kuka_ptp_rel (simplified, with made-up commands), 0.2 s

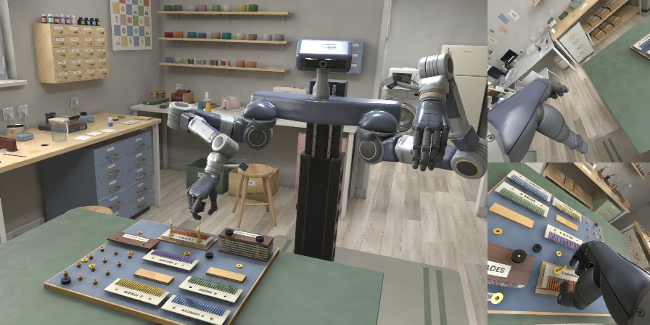R joints 75 99 -95 130 57 -71 81, 407 -269 930, 0 0 -100, 95 -30 0, 20, tips 17 23 109, 17 72 111, 6 44 77, -10 40 66, -21 39 59. L joints 60 100 -33 91 80 -115 26, 443 323 1212, 0 0 -100, -100 0 0, 96, tips 15 12 123, 21 -106 124, 4 -106 125, -13 -107 122, -28 -104 102. Torso joints 517. Base. Camera 1509 271 1482, -90 -34 -29, -36 93 3

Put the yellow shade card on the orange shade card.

R: GRIP(68.3)
R: SET_thumb({thumb_x 1.6, thumb_y -21.7, thumb_z 8.9})
R: SET_index({index_x 3.3, index_y 21.9, index_z 7.4})
R: SET_middle({middle_x -0.4, middle_y 40.1, middle_z 36.5})
